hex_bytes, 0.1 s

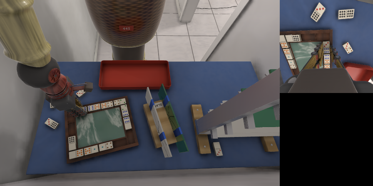R -219 576 186, 0 100 -1, -25 1 97, 24. Base. Camera 1374, 3 91 41, 100 -4 0

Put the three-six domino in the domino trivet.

800800800800800800B41800800800
